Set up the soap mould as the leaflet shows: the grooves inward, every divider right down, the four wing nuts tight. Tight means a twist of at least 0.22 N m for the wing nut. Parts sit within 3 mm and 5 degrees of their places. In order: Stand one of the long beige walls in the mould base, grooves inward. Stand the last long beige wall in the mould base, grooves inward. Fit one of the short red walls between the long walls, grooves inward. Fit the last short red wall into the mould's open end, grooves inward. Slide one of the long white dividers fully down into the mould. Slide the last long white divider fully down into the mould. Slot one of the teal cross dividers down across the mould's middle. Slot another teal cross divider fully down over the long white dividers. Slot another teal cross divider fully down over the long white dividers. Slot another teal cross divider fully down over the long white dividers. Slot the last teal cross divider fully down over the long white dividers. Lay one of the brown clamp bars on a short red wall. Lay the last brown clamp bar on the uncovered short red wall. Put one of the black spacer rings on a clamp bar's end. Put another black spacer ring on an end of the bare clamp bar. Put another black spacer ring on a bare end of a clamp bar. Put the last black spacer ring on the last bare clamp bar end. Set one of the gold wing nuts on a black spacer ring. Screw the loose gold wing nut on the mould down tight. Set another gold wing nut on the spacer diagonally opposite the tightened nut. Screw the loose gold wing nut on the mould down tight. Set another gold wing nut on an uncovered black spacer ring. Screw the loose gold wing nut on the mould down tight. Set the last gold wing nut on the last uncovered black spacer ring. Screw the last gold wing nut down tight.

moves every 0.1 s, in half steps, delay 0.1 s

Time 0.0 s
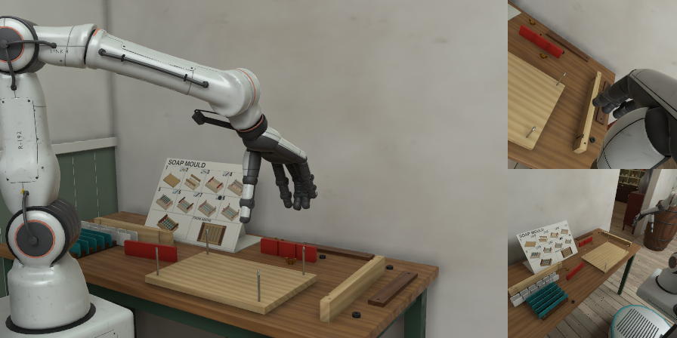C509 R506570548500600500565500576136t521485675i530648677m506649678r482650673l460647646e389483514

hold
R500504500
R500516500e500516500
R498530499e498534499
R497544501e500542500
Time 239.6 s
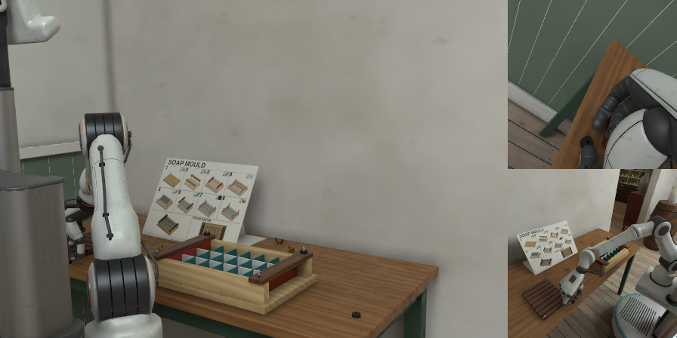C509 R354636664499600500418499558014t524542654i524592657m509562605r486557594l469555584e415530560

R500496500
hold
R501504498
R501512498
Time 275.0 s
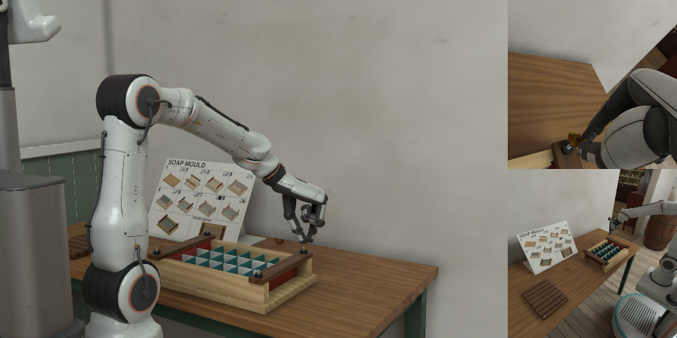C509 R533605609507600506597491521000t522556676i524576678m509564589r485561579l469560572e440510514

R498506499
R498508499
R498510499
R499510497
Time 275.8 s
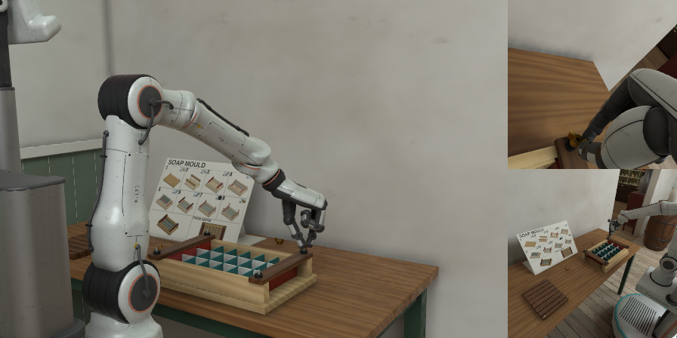C509 R533609609507600506597492521000t522556676i524576678m509564589r485561579l469560572e441510515

hold
Rt502509497i501492497
R501498498t502511496i502489496
Rt502512496
hold
Ri501490496
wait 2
R499500497t501508498i501493498
Rt500502500i500498500
Rt500499500i500501500
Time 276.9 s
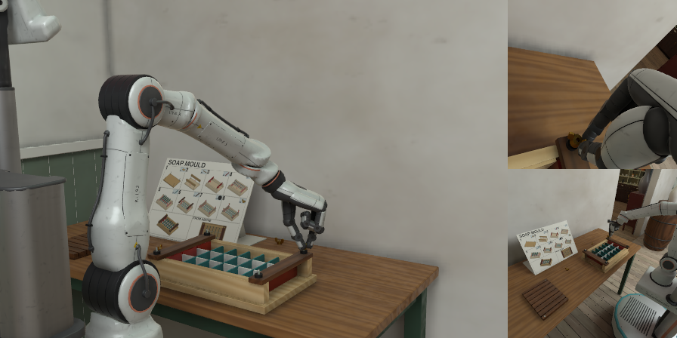C509 R533609609507600506597491521000t522555676i523575678m509564589r485561579l469560572e441510515

Rt500498500i500501500
Rt500498499i500502499
Rt500498500i500502500
Rt500493500i499509500m500500503r500499502l500499502
Rt500488500i498515500m500498509r501495505l501496504
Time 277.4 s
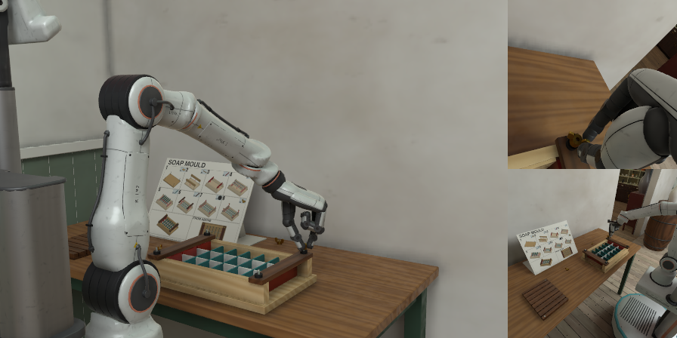C509 R533610609507600506597492521000t521553676i523577678m509564589r485561579l469560572e441510515

Rt500488500i498515500m500499506r500497508l500498506
Rm499498509r500499505l502497506
Rm499499507r500500503l501499508
Rm499499507r500500503
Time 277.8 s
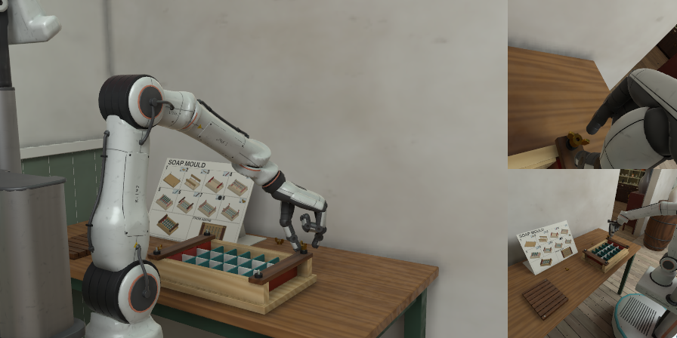C509 R533610609507600506597491521017t521540676i522594678m509562599r486558587l470556579e441510515

R505496496
R520494491498500503500m500500503r500500503
R533494486496500507500r500500503
R541498484494500506500r500500503
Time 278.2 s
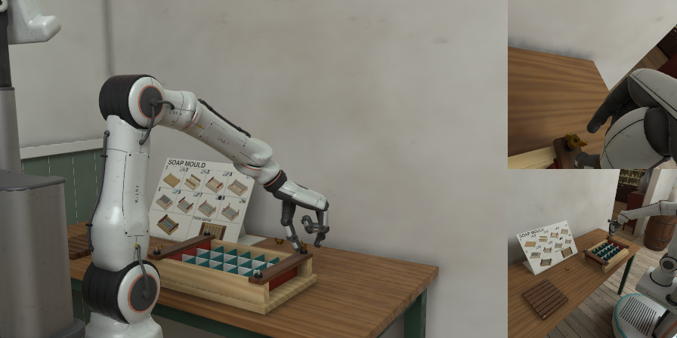C509 R535609608506600506597492521018t521539676i522595678m509561604r486557590l470555584e442510516

R541500491494498506500r500500503
R540500509494488506500
R534500524495480504500
R519498536499478502500
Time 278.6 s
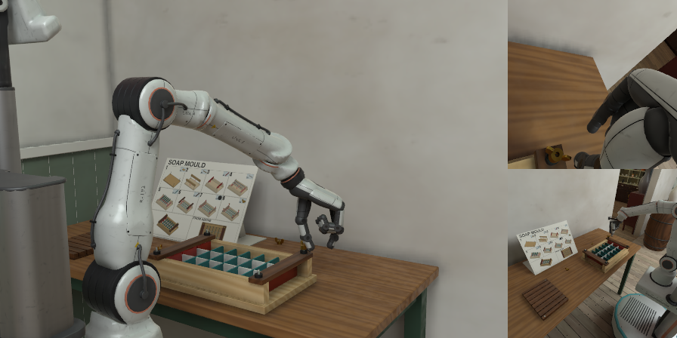C509 R543609607501600501597499525018t521539676i522595678m509561605r486557594l470555584e447512520

R502498537500478500500
R484496521501476498500i500499500
R471498500501476498500m499501500
R458496485503476499500
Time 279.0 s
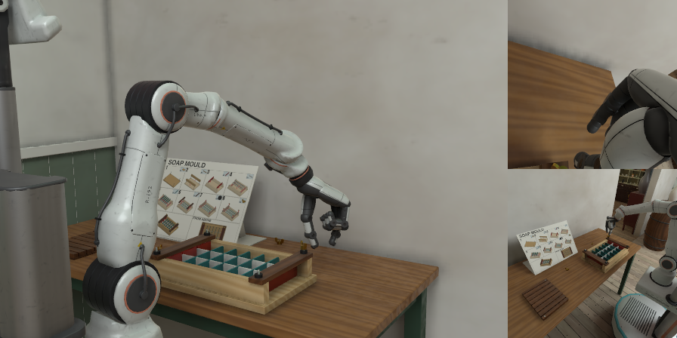C509 R544610614500600499591501542018t521539676i522595678m509561605r486557594l470555584e451513524

R449498486503476499500
R450500508502478501500t500496501
R458502535502478501500i501499500
R482500550502476501500t503495502
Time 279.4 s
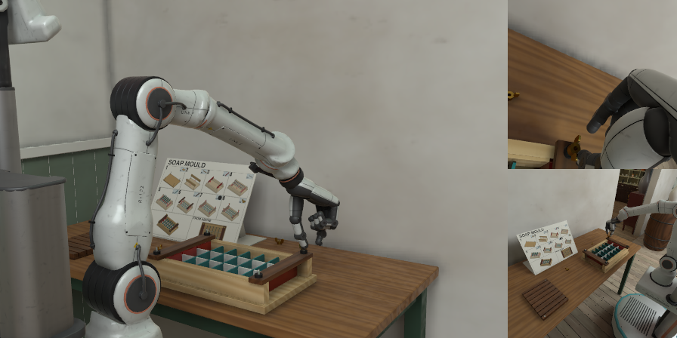C509 R535609613501600500582500558015t519542676i522595678m508562605r486557594l470555584e445511518

R505500551501476503500t505499501
R530500538502478501500t505503500
R545498515503478499500t504506499
R543498485502476501500t502508499
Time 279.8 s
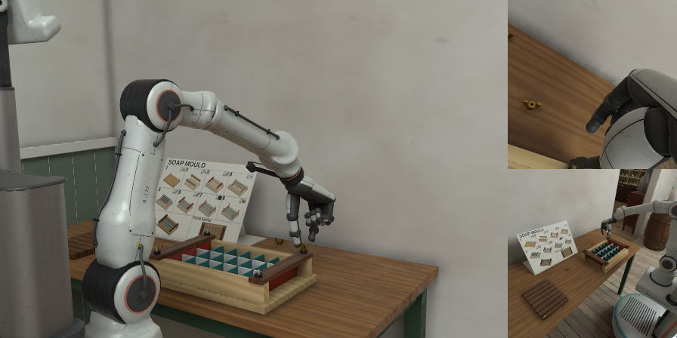C509 R535610623500600499570501572025t522532678i523594678m508562605r486557594l470555584e450513524

R528498464502476501500t498507499
R503496452503476499500t496505499m499500500
R475498453503476499500t494501500
R454500472502478501500t494497500
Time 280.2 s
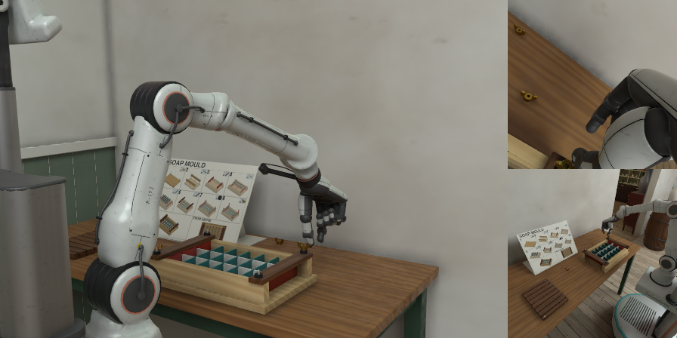C509 R540609618500600500555500583013t526544676i523594678m508562605r486557594l470555584e453513522

R444502497499478502500t496494501
R452500526499476502500t500492501m499500500
R467502543501476503500t504493502
R494502551501476503500t507497501i501500500
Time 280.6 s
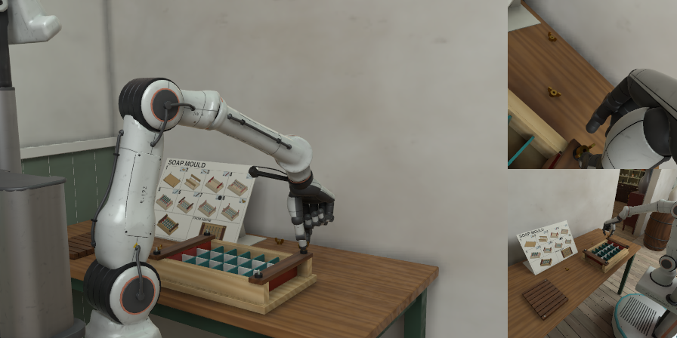C509 R530609618501600500538500593021t514536676i523594678m507562605r486557594l470555584e450512521

R519502544501478503500t508503500
R541500522502478501500t505507499
R547500494503476499500t501509499
R535498468503476499500t497507499m499500500
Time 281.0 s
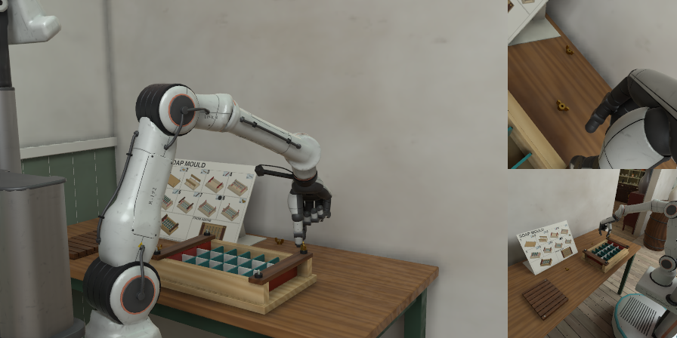C509 R533610626500600499523501597023t526534677i525594678m507562605r486557594l470555584e457515526

R514498452502478501500t494503499
R485498450502478501500t494499500
R461500461500476500500t495496501i501500500
R446500484499476502500t498493501m499500500
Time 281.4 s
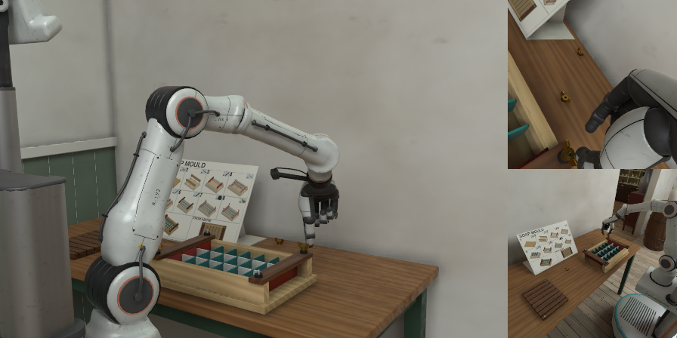C509 R535609618500600501505499600010t521546675i525594678m506562605r486557594l470555584e460515525

R445502512499476502500t501492501
R460502536499476502500t505495501
R484502547498478503500t507500501m499500500
R511502545498478503500t506505500
